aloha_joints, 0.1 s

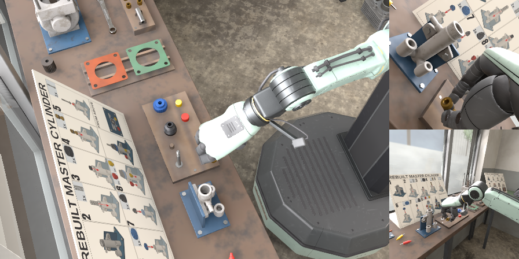R joints -16 -10 114 -15 -59 -3, 532 80 63, 19 -24 -95, 95 28 12, 5, tips 20 39 148, 21 72 150, 8 54 77, -14 51 68. Torso joints 700. Camera 683 504 985, -13 -47 -87, -96 27 -1
[-0.274, -0.174, 1.986, -0.256, -1.035, -0.058, 0.04, 0.020, 0.039, 0.148, 0.021, 0.072, 0.150, 0.008, 0.054, 0.077, -0.014, 0.051, 0.068, 0.700]

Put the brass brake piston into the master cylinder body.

[-0.183, -0.178, 2.001, -0.114, -1.019, -0.047, 0.00, 0.021, 0.046, 0.146, 0.022, 0.065, 0.148, 0.008, 0.053, 0.077, -0.014, 0.051, 0.068, 0.700]
